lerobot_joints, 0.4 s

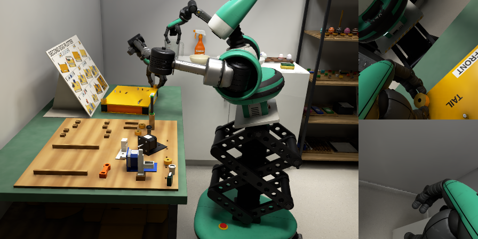R joints 128 89 -76 112 -97 92 -148, 476 -418 1051, 0 0 -100, 98 -20 0, 40, tips 15 19 125, 23 74 126, 6 74 125, -10 40 66, -22 39 60. L joints 114 10 -91 70 130 -113 -118, 465 -1 910, 0 -1 -100, 100 -10 0, 17, tips 14 -31 124, 23 -62 124, 6 -63 124, -10 -42 56, -22 -42 50. Torso joints 139. Base. Camera 63 1509 1378, 17 -91 -38, -98 -20 3
{"right_j1.pos": 127.7, "right_j2.pos": 88.7, "right_j3.pos": -76.3, "right_j4.pos": 111.7, "right_j5.pos": -96.9, "right_j6.pos": 92.4, "right_j7.pos": -148.2, "right_grip.pos": 41, "right_thumb_x.pos": 14.9, "right_thumb_y.pos": 19.4, "right_thumb_z.pos": 124.7, "right_index_x.pos": 23.4, "right_index_y.pos": 73.9, "right_index_z.pos": 125.5, "right_middle_x.pos": 6.2, "right_middle_y.pos": 74.4, "right_middle_z.pos": 125.1, "right_ring_x.pos": -9.7, "right_ring_y.pos": 40.3, "right_ring_z.pos": 66.3, "right_little_x.pos": -21.6, "right_little_y.pos": 39.4, "right_little_z.pos": 60.0, "left_j1.pos": 113.9, "left_j2.pos": 10.0, "left_j3.pos": -91.3, "left_j4.pos": 69.6, "left_j5.pos": 129.7, "left_j6.pos": -112.9, "left_j7.pos": -118.5, "left_grip.pos": 17, "left_thumb_x.pos": 14.4, "left_thumb_y.pos": -30.8, "left_thumb_z.pos": 123.5, "left_index_x.pos": 23.5, "left_index_y.pos": -62.1, "left_index_z.pos": 124.5, "left_middle_x.pos": 6.5, "left_middle_y.pos": -62.6, "left_middle_z.pos": 124.3, "left_ring_x.pos": -9.7, "left_ring_y.pos": -42.1, "left_ring_z.pos": 55.9, "left_little_x.pos": -21.9, "left_little_y.pos": -41.9, "left_little_z.pos": 50.5, "t1.pos": 139.0, "forward.pos": 0.0, "left.pos": 0.0, "turn_left.pos": 0.0}

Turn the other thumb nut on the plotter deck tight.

{"right_j1.pos": 127.8, "right_j2.pos": 88.7, "right_j3.pos": -76.3, "right_j4.pos": 111.7, "right_j5.pos": -96.8, "right_j6.pos": 92.4, "right_j7.pos": -148.3, "right_grip.pos": 42, "right_thumb_x.pos": 15.2, "right_thumb_y.pos": 19.7, "right_thumb_z.pos": 124.6, "right_index_x.pos": 23.4, "right_index_y.pos": 74.1, "right_index_z.pos": 125.5, "right_middle_x.pos": 6.2, "right_middle_y.pos": 74.5, "right_middle_z.pos": 125.1, "right_ring_x.pos": -10.5, "right_ring_y.pos": 39.8, "right_ring_z.pos": 66.3, "right_little_x.pos": -21.4, "right_little_y.pos": 39.4, "right_little_z.pos": 60.1, "left_j1.pos": 119.6, "left_j2.pos": 18.2, "left_j3.pos": -99.5, "left_j4.pos": 77.0, "left_j5.pos": 140.4, "left_j6.pos": -94.8, "left_j7.pos": -99.8, "left_grip.pos": 21, "left_thumb_x.pos": 14.8, "left_thumb_y.pos": -29.8, "left_thumb_z.pos": 123.7, "left_index_x.pos": 23.5, "left_index_y.pos": -63.7, "left_index_z.pos": 124.7, "left_middle_x.pos": 6.5, "left_middle_y.pos": -64.0, "left_middle_z.pos": 124.3, "left_ring_x.pos": -9.7, "left_ring_y.pos": -42.3, "left_ring_z.pos": 55.8, "left_little_x.pos": -21.6, "left_little_y.pos": -42.0, "left_little_z.pos": 50.4, "t1.pos": 138.9, "forward.pos": -0.1, "left.pos": 0.0, "turn_left.pos": 0.0}
